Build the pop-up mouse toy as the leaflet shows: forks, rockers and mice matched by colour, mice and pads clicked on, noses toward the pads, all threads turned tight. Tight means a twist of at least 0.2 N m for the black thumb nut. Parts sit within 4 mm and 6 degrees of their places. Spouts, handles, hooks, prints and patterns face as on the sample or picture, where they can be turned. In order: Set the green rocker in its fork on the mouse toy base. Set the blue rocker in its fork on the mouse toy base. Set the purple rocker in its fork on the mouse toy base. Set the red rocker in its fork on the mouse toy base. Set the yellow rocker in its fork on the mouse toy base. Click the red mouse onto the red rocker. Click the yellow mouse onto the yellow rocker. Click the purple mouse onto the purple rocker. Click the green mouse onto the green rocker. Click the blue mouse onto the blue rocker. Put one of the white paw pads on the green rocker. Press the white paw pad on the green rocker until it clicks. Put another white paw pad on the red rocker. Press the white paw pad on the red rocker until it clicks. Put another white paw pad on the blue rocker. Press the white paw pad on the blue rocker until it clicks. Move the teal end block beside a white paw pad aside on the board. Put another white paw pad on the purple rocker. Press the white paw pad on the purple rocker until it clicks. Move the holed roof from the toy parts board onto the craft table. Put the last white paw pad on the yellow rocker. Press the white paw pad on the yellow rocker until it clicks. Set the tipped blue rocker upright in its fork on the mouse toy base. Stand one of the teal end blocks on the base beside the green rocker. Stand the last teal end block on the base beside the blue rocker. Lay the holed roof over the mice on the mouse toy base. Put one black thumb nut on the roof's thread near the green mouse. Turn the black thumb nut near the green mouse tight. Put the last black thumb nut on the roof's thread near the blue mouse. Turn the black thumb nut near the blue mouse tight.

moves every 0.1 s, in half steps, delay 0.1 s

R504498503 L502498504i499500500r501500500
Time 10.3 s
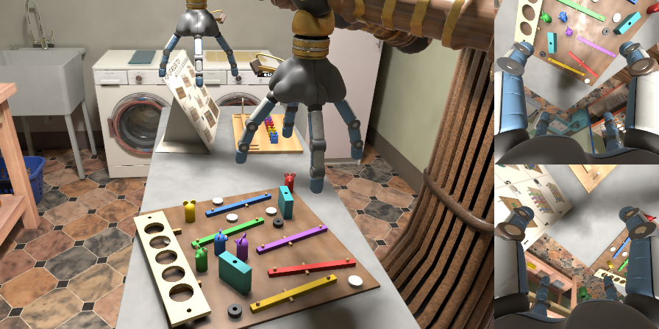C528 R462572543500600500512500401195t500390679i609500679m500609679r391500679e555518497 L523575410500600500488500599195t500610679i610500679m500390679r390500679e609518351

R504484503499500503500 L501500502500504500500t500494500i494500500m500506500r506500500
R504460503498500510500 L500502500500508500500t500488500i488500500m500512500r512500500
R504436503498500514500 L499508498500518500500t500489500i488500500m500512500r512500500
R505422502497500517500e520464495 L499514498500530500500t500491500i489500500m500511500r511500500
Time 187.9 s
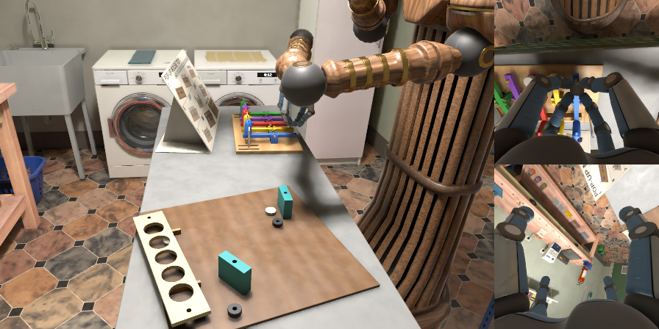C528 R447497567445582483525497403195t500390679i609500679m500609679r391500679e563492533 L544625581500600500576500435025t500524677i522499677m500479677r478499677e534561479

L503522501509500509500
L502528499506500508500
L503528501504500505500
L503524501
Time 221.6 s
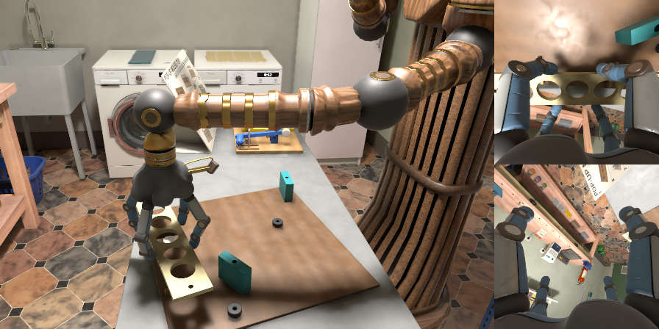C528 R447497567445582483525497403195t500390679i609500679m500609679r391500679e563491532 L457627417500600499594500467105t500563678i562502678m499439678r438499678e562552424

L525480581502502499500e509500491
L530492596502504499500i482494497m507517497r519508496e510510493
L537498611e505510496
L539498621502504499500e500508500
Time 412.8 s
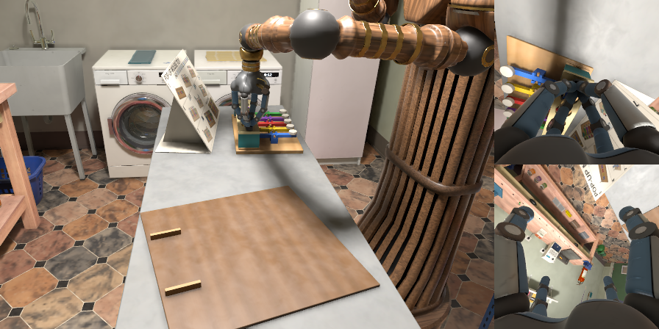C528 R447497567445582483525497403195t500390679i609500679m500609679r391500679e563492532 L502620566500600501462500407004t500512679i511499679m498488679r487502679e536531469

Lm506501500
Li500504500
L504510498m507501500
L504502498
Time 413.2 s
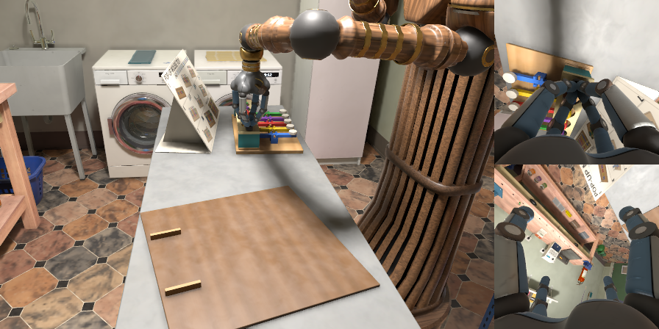C528 R447497567445582483525497403195t500390679i609500679m500609679r391500679e563491532 L502620566500600500458500409004t500512679i511499679m497488679r487502679e536531469

L504496498t500505500i506502500m508495500r495498500
Lt500510500i511500500m507487499r490498500
Lt500514500i514499500m499485500r486499500
Lt500510500m496488500
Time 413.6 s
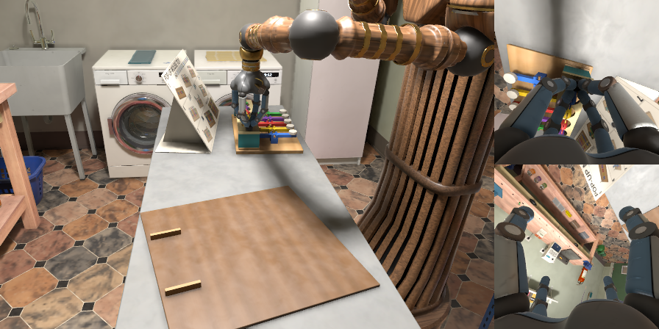C528 R447497567445582483525497403195t500390679i609500679m500609679r391500679e563491532 L502620565500600500457500409018t500520679i518501679m505482678r482499679e536531469

L503498501i507499500r493501500
hold
L502504499m499499500r499501500
L502512499
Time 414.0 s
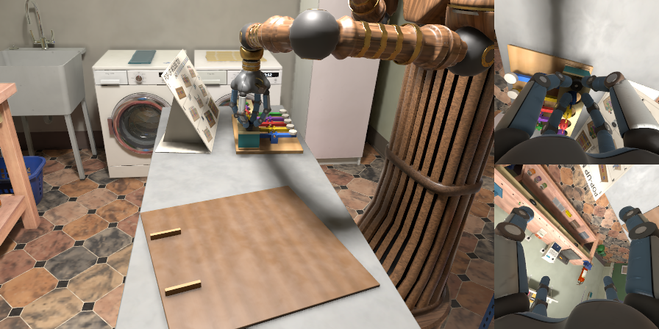C528 R447497567445582483525497403195t500390679i609500679m500609679r391500679e563491532 L502620565500600500457500410034t500527679i527500679m501473679r473500679e536531469

L503518501
L501520502
L501514502
hold
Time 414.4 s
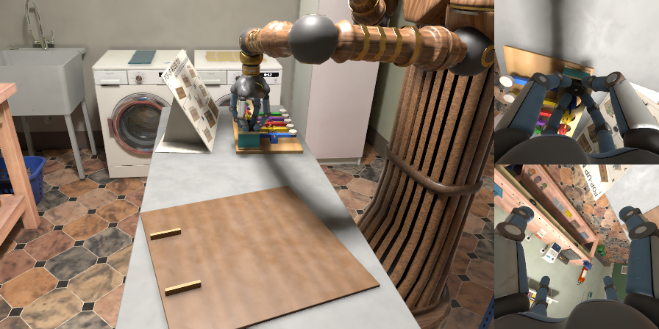C528 R447497567445582483525497403195t500390679i609500679m500609679r391500679e563491532 L502624565500600500457500410035t500527679i527500679m500473679r473500679e536533469

L503500501
Lt500497500i498500500m500502500r502500500
Lt500495500i495500500m500504500r505500500
Lt500495500m500504500
Lt500495500i495500500m500505500r505500500
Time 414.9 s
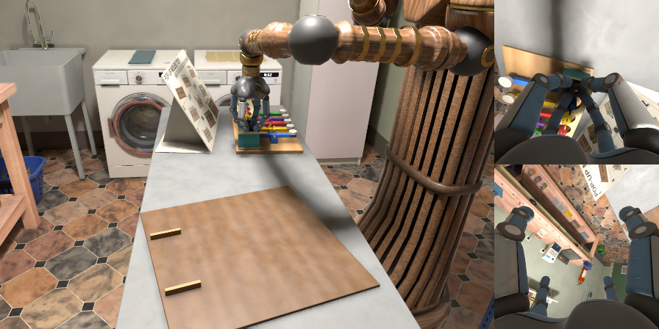C528 R447497567445582483525497403195t500390679i609500679m500609679r391500679e563491532 L502624565500600500457500410029t500524679i524500679m500475679r475500679e536534469

Lt500499500i499500500m500502500r502500500
Lt500494497i491500496m500508496r508500496
Lt500488493i482500490m500517490r517500490
Lt500485491i478500487m500521487r521500487
L503498501500502500500i478500487m500521487r521500487
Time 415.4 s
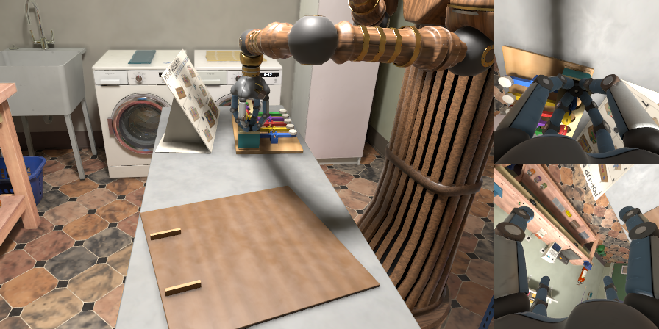C528 R447497567445582483525497403195t500390679i609500679m500609679r391500679e563491532 L502624565500600500457500410022t500520678i521500678m500478678r479500678e536534469

L503500501500512500500t500483490i475500484m500524485r524500485e499502503
L501502502500522500500i474501483m501526484r525499484
L501502502500530500500t500483490i475501484
L501502502500536500500i475502484m503526484e499504503
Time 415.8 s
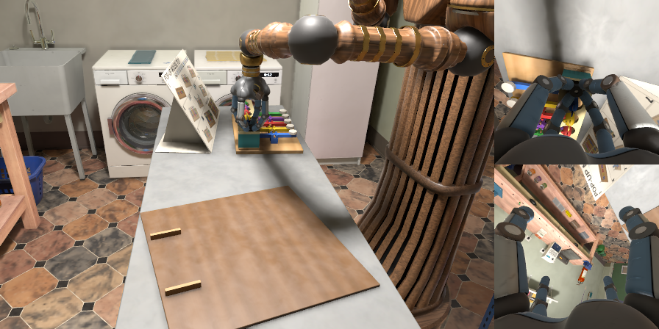C528 R447496567445582483525497403195t500390679i609500679m500609679r391500679e563491532 L502624565500600500447500415021t500520678i520499677m498478677r479502677e535534469

L501502502500538500500
L501502502500536500500i475504484m506526484r525494484
L501502502500532500500
L501502502500526500500i476507485m508525484r525490484
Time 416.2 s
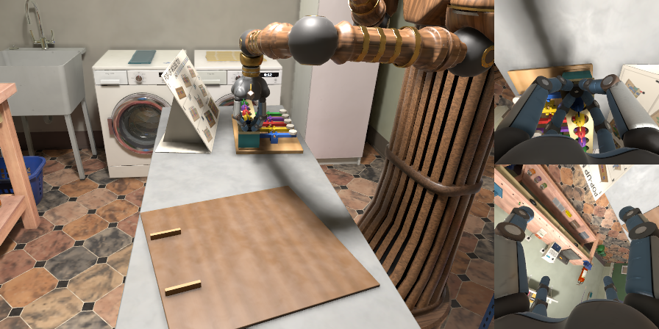C528 R447497567445582483525497403195t500390679i609500679m500609679r391500679e563492533 L502624565500600500427500432021t500519677i519496677m496479677r479505677e535534469

L501502502500520500500
L502502504500516500500i476510485m510525484r525488484
L504502503500512500500
L503502501502508499500i476511485m511525484r525487484
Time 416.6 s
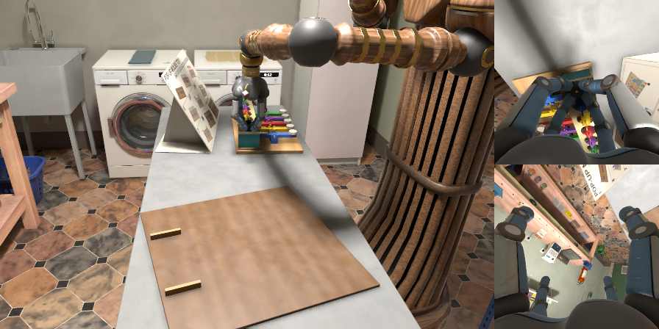C528 R447497567445582483525497403195t500390679i609500679m500609679r391500679e563492533 L502624565500600500419499442021t500519677i519496677m495479677r479505677e535535469

L501502502502506499500e500498500
Lt499484490i476512485m512525484r525486484e499498503
L504502503500504500500
Lt499484491i476513485m513526484
